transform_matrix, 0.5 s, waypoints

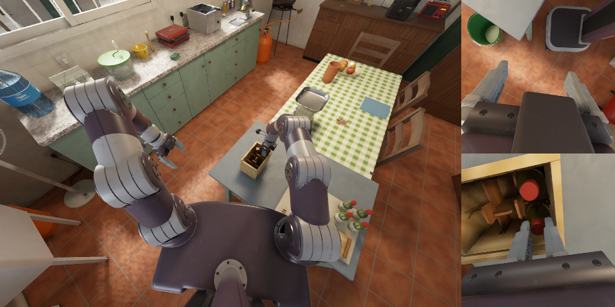R 550 -154 123, -1 0 -100, 86 -52 -1, 23. L 361 301 306, -5 -40 -92, -99 14 0, 94. Base. Camera 12 9 950, 52 6 -85, 11 -99 0
right matrix: 0.518 0.856 -0.007 0.550 0.856 -0.518 0.002 -0.154 -0.002 -0.007 -1.000 0.123; gripper: 0.023
left matrix: -0.127 -0.990 -0.052 0.361 -0.908 0.138 -0.396 0.301 0.400 -0.003 -0.917 0.306; gripper: 0.094
base: 0.000 0.000 0.000

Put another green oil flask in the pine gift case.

right matrix: 0.517 0.856 -0.008 0.550 0.856 -0.517 0.001 -0.153 -0.004 -0.007 -1.000 0.123; gripper: 0.038
left matrix: -0.127 -0.990 -0.052 0.360 -0.908 0.138 -0.395 0.301 0.399 -0.003 -0.917 0.306
